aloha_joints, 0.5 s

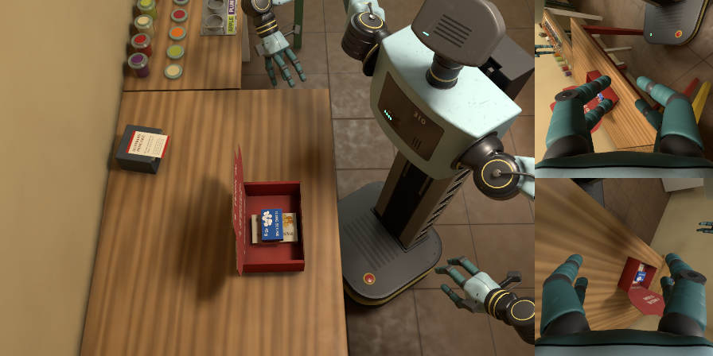R joints 105 129 -100 129 129 -94 -85, 230 -337 1063, 0 71 -71, 0 71 71, 109, tips 18 -62 131, 19 63 132, -19 63 131, -19 -63 131. L joints 57 131 -74 130 147 -75 -105, 228 332 1061, 0 -71 -70, 1 70 -71, 32, tips 18 24 131, 19 -24 131, -19 -24 131, -19 25 131. Torso joints 741. Base. Camera 728 404 2184, -23 -40 -89, -85 53 -3
[0.997, 2.278, -1.299, 2.266, 2.569, -1.311, -1.839, 0.29, 0.018, 0.024, 0.131, 0.019, -0.024, 0.131, -0.019, -0.024, 0.131, -0.019, 0.025, 0.131, 1.833, 2.247, -1.750, 2.248, 2.248, -1.649, -1.480, 0.97, 0.018, -0.062, 0.131, 0.019, 0.063, 0.132, -0.019, 0.063, 0.131, -0.019, -0.063, 0.131, 0.741, 0.000, 0.000, 0.000]

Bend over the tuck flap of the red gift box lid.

[0.996, 2.272, -1.304, 2.252, 2.569, -1.316, -1.847, 0.29, 0.018, 0.024, 0.131, 0.019, -0.024, 0.131, -0.019, -0.024, 0.131, -0.019, 0.024, 0.131, 1.833, 2.244, -1.748, 2.258, 2.248, -1.642, -1.469, 0.97, 0.018, -0.062, 0.131, 0.019, 0.063, 0.132, -0.019, 0.063, 0.132, -0.019, -0.062, 0.131, 0.741, 0.008, 0.027, -0.073]
